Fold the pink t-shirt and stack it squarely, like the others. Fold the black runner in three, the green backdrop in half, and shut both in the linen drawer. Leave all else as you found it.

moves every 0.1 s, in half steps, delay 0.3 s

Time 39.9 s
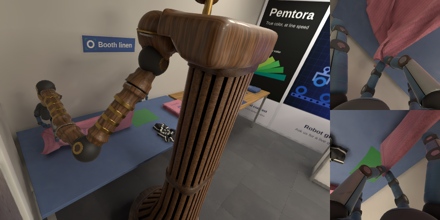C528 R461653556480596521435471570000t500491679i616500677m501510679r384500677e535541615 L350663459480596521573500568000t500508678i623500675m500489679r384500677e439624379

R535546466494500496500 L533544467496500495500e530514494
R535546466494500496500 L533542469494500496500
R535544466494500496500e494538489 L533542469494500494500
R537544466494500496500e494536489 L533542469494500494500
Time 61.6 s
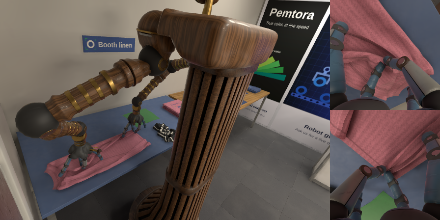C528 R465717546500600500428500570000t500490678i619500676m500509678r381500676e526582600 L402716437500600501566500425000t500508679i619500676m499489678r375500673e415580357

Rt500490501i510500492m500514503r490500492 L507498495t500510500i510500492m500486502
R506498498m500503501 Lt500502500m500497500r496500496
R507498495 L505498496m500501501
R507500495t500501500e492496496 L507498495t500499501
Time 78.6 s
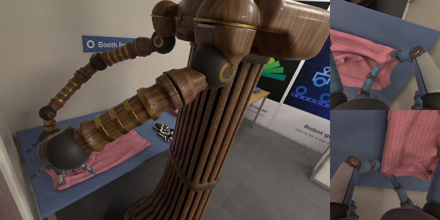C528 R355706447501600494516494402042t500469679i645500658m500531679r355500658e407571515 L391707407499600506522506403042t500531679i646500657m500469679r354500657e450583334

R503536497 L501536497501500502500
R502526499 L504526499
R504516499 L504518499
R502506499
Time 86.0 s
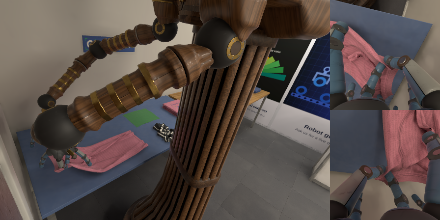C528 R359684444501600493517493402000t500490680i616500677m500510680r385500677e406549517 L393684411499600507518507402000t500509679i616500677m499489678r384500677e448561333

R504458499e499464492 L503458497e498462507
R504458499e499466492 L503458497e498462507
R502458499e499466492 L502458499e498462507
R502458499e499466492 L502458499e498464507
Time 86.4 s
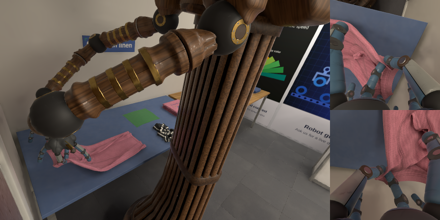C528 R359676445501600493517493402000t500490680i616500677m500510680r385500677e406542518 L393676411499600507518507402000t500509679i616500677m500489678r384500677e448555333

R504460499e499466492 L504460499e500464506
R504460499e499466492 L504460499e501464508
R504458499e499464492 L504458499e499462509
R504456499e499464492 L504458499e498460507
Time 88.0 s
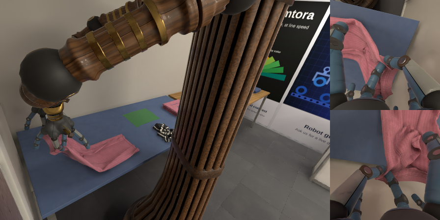C528 R359655445501600493517493402000t500490680i616500677m500510680r385500677e407521517 L393656411499600507518507402000t500509679i616500677m499489678r384500677e448533334

B458483499
B452481499
L511492507 B452482499
B458484499
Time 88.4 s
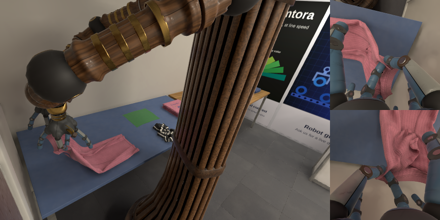C528 R363656448502600494517493402000t500490680i616500677m500510680r385500677e412520522 L397656415499600508518508402000t500509679i616500677m499489678r384500677e454533338

B471488499
B487495500
hold
hold
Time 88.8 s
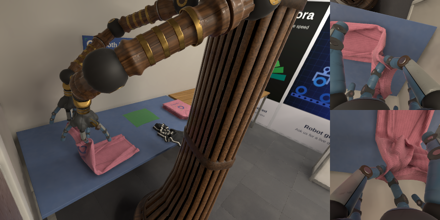C528 R383654465501600493517493402000t500490680i616500677m500510680r385500677e430520536 L417654431498600507517507402000t500509679i616500677m499489678r384500677e470533352

hold
hold
hold
hold
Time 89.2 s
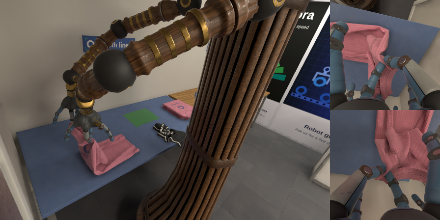C528 R383656465502600493517493402000t500490680i616500677m500510680r385500677e432521536 L417656431499600507517507402000t500509679i616500677m499489678r384500677e473533354

hold
hold
hold
R498500494 L500500494
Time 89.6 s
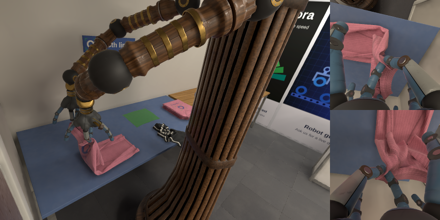C528 R384655466501600493517493402000t500490680i616500677m500510680r385500677e432520538 L418655432499600507517507402000t500509679i616500677m499489678r384500677e473532354

L504498499
R507492502 L507494502
R510484505499500503500 L508484504499500503500
R508472506497500503500 L509472501497500503500
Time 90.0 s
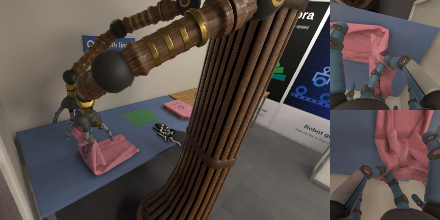C528 R384656465501600493517493402000t500490680i616500677m500510680r385500677e432521537 L418656432499600507517507402000t500509679i616500677m499489678r384500677e473533354

R508460504495500504500 L509460501495500504500
R509448501495500504500 L508450499496500506500
R507438502496500506500e499462532 L509438501494500506500e485464486
R508430504494500506500e501456538 L511432502494500506500e481458490
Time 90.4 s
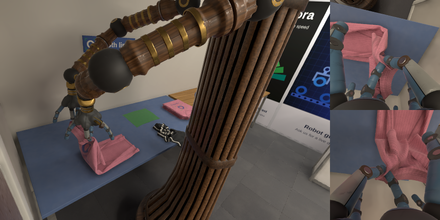C528 R385651466500600492517492402000t500490680i616500677m500510680r385500677e433517542 L419652432497600506517506402000t500509679i616500677m499489678r384500677e472530352

R510428505492500507500e506458540 L511428502494500506500e482458492
R510428505492500507500 L513428502492500507500
R510428505494500506500 L513428502491500505500
R510428505494500506500 L511428502493500505500
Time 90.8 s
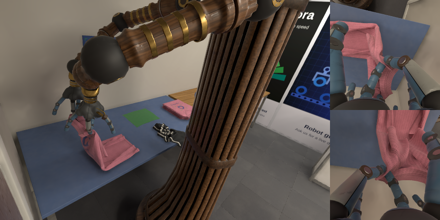C528 R385640467495599488517489402000t500490680i616500677m500510680r385500677e433510549 L420640433492600502517503402000t500509679i616500677m499489678r384500677e470524349

R510430503494498506500 L511428500494500506500e484458497
R510430503492498507500 L511430500492500507500e483456500
R507428502492500507500e513462531 L511430500492500507500e482458504
R510430503494500506500e513462529 L511430500492500507500
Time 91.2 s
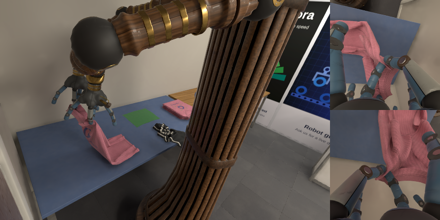C528 R387622468489598482518484403000t500490680i616500677m500510680r385500677e437499562 L422622433487599496517499401000t500509679i616500677m499489678r384500677e467513345

R510428503494500506500e515464529 L511428500492500507500
R509428501492500507500e516466528 L511430500493500505500
R509430501492500507500 L510428499493500505500
R507430502494500506500 L510428499492500507500
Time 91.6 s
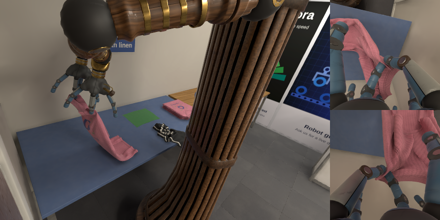C528 R388607469483596477520480404001t500490680i616500677m500510680r385500677e441491570 L424607434480598491517494402000t500509679i616500677m499489678r384500677e464503345

R509430501494500506500 L512430498492500507500
R508428499492500507500 L510430499492500507500e487454511
R508428499494498506500e515464518 L510430499492500507500
R508428499494498506500e514462516 L510428499494498506500
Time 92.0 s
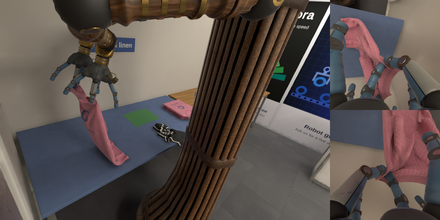C528 R389594470479594473521477405001t500490680i616500677m500510680r385500677e444485575 L425593434476596487517491402000t500509679i616500677m499489678r384500677e462497345

R508428499494500506500e518466519 L510428499493498505500
R509430497494500506500e519468519 L511430496491500505500e494474513
R509428497492500507500e519468517 L510430499492500507500e493462509
R511430496492500507500 L511432496494500506500e493448511
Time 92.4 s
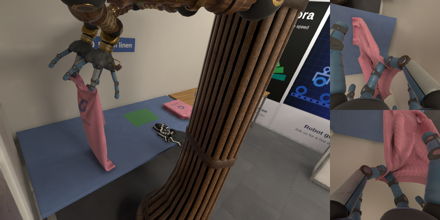C528 R389578470474591468523473406001t500490680i616500677m500510680r385500677e449477581 L426578433471594482519487403000t500509679i616500677m499489678r384500677e460486346

R511428496494500506500 L509428497494500506500
R511428496494500506500 L509428497492500507500
R511428496494500506500 L509428497492500507500
R511430494492500507500e519472510 L511430496493500505500
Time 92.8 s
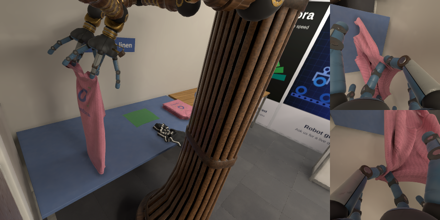C528 R391562469469588463524470408001t500490680i616500677m500510680r385500677e455469586 L427562433466591477519483403000t500509679i616500677m499489678r384500677e459477347

R511430494492500507500e521470512 L509430497494498506500e500436517
R511430494494498506500e520472510 L509430497492498507500e503410520
R511436494494498506500e518478508 L509438497494500506500e507424519
R509446495493500505500e516482509 L509446497495500504500
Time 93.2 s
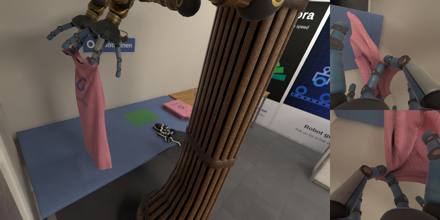C528 R392547469465584459525467409001t500490680i616500677m500510680r385500677e460462589 L429547432462588473520479404000t500509679i616500677m499490678r384500677e459467349

R507460495495500504500 L507460495495500504500
R504472494 L504472494
R504486494 L502486495
hold
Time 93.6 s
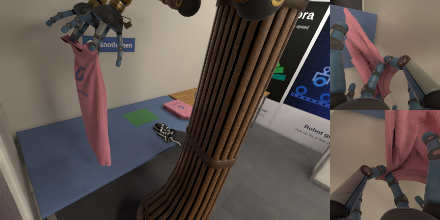C528 R394532468461580455527463411001t500490680i616500677m500510680r385500677e465455592 L430532432457585469521476405000t500509679i616500677m499490678r384500677e460450352

hold
hold
L506496500
hold
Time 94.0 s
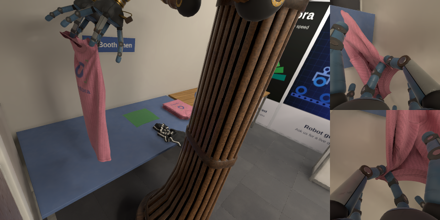C528 R394530467461580455527463411001t500490680i616500677m500510680r385500677e465455592 L430530431457584468521475405000t500509679i616500677m499490678r384500677e460450352

R506496500 L506496500
R508496499 L508496499
hold
hold
